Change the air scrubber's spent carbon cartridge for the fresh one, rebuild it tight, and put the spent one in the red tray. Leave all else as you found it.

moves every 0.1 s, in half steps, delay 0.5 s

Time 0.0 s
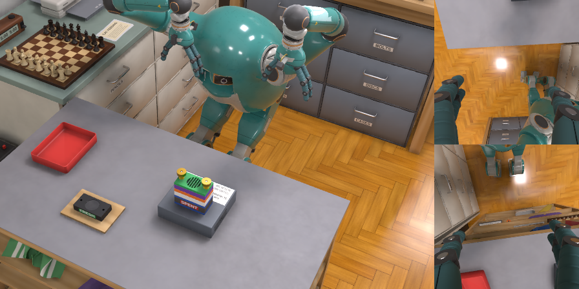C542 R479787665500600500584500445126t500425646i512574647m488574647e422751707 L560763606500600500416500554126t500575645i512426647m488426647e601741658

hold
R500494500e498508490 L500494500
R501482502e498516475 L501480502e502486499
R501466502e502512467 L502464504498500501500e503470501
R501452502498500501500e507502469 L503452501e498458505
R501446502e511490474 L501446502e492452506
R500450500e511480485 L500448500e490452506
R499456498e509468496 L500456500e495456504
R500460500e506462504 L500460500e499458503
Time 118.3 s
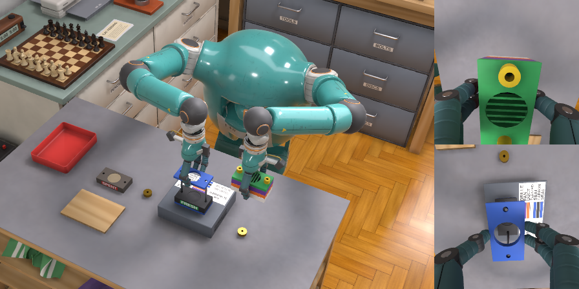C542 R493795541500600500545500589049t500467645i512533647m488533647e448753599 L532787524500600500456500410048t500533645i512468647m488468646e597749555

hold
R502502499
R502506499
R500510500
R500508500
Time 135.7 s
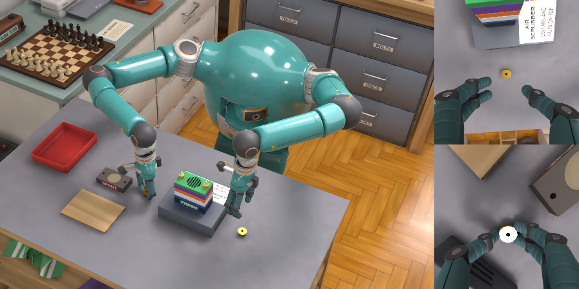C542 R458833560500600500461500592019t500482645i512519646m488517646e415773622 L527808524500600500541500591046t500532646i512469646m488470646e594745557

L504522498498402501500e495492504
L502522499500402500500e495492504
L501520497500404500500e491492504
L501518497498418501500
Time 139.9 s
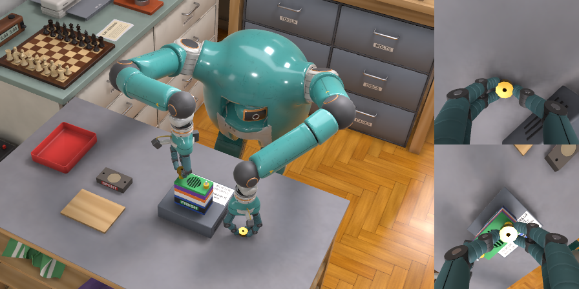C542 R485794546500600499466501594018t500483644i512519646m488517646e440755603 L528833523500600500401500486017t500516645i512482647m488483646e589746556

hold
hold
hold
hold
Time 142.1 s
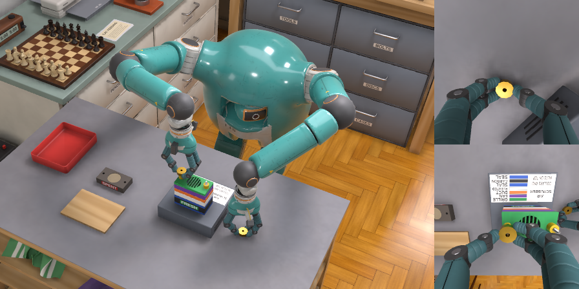C542 R484795546499600500587501450018t500482645i512518646m488516646e441749605 L528833523500600500401500486017t500516645i512482647m488483646e589746556

R506502500500608500500e509482505
R506502500500608500500
R506500500498610501500
R506502498498610501500e511480506
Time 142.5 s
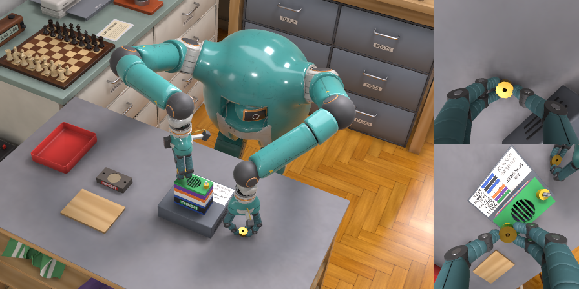C542 R484795546500600500514500401018t500482645i512518646m488516646e441744607 L528833523500600500401500486017t500516645i512482647m488483646e589746556

R506502498500610500500
R506502498500608500500
R503502497500608500500e515480505
R503502497497608499500
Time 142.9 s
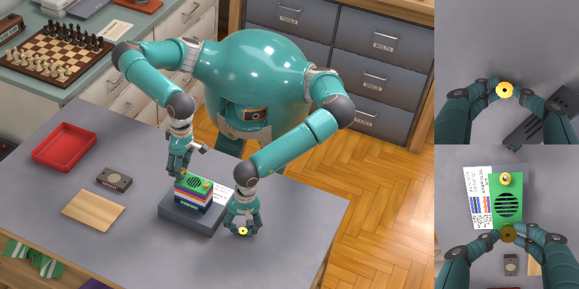C542 R484795547500600501447500415018t500482645i512518646m488517646e443742608 L528833523500600500401500486017t500516645i512482647m488483646e589746556

R503502497498610501500
R503502497500602500500t500510496i500491497m500493497e515482505
R503502497500564500500t500503499i500497499m500498499
Rt500499500i500501500m500501500
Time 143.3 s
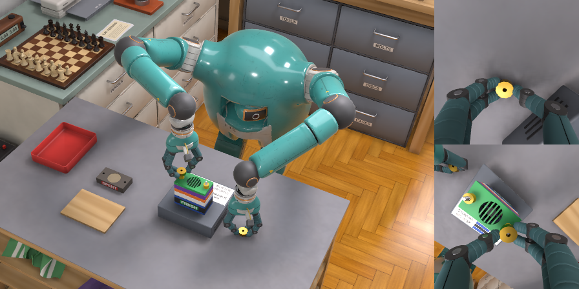C542 R485795546500600501401500490018t500483645i512518646m488517646e446737609 L528833523500600500401500486017t500516645i512482647m488483646e589746556

Rt500497500i500501500m500502500 Lt500486495
Rt500496500i500502500m500502500
R500500500i500502500m500503500
Ri500502500
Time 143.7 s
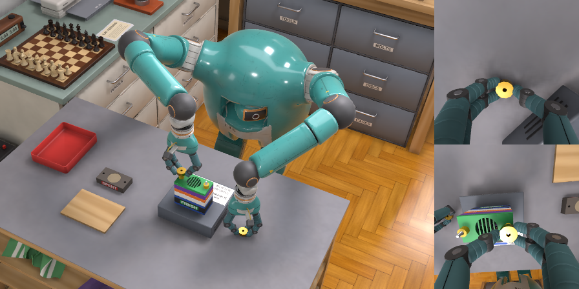C542 R485795546499600501415499552019t500483645i512519646m488517646e448734610 L528833523500600500401500486017t500516645i512482647m488483646e589746556

Rt500499500
Rt500498500
Rm500501500
Rt500498501
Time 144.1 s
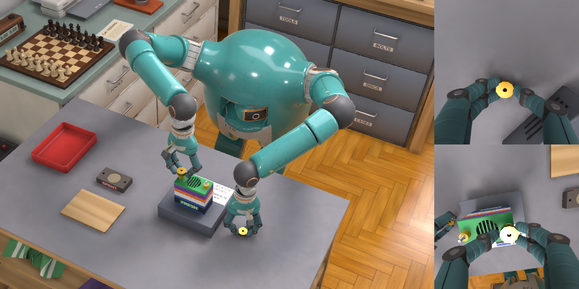C542 R485795546499600501417499555026t500479645i512523646m488521646e448733610 L529833523500600500401500486017t500517645i512482647m488483646e589746556

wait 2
R500500500500456500500
R500500500499410498500
R498502501500392500500e485520495
R498502501500392500500
R500500500500392500500e491516495
R500500500500390500500
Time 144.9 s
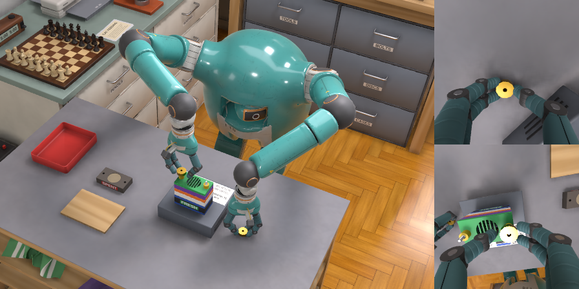C542 R485795546499600500415499552030t500476646i512523647m488523646e448733611 L528833523500600500401500486017t500517645i512482647m488483646e589746556

R500500500500390500500
R498500501500390500500e492516492
R500500500500390500500
R500500500501390502500
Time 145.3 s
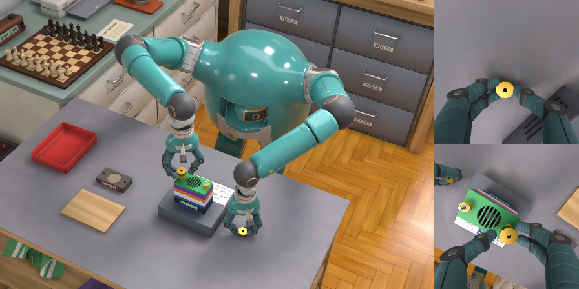C542 R485795546500600500406500467030t500476646i512523647m488523646e445738609 L528833523500600500401500486017t500517645i512482647m488483646e589746556

R500502500501392502500e495516493
R500500500500390500500
R500500500500390500500
R498502501500392500500e496514495
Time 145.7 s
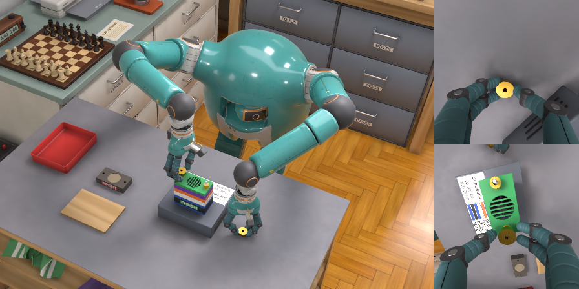C542 R485795546500600500450500413030t500476646i512523647m488523646e443741608 L528833523500600500401500486017t500517645i512482647m488483646e589746556

R500500500500390500500
R500498500500390500500
R500500500501390502500e500512494
R500502500501390502500
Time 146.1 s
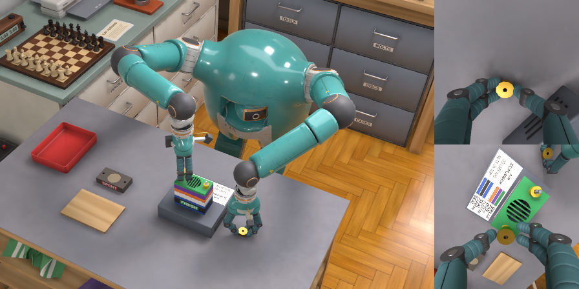C542 R485795546500600500538500408030t500476646i512523647m488523646e441746606 L528833523500600500401500486017t500517645i512482647m488483646e589746556

R500500500500392500500
R498500501500390500500e497510497
R498500501500390500500
R500500500501390502500
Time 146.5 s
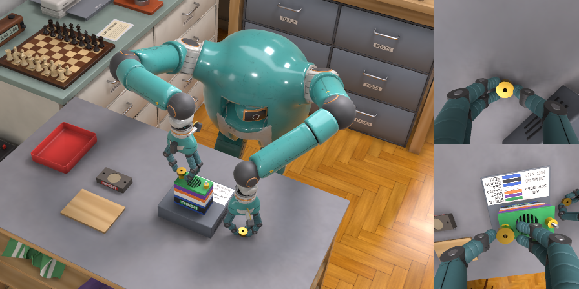C542 R485795546500600500593500464031t500476646i512523647m488523646e441749605 L528833523500600500401500486017t500517645i512482647m488483646e589746556

R500502500501390502500e500510496
R500500500500390500500
R500500500500390500500
R500502500500390500500t500505500i500496500m500497500e498512496
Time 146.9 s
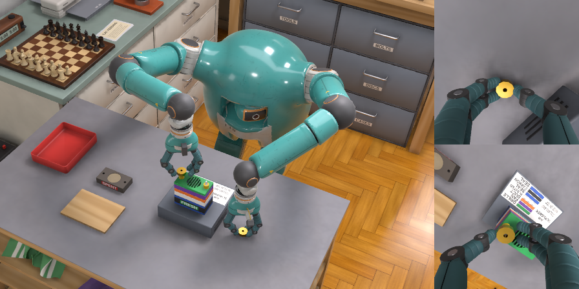C542 R485795546500600500590500543031t500476646i512523647m488523646e440752604 L528833523500600500401500486017t500517645i512482647m488483646e589746556

R500500500500390500500i500490500m500490500
R498498501500398500500t500506500i500490500
R501500502501434502500t500500499i500495500m500496500
R500500500500482500500t500504499i500498499
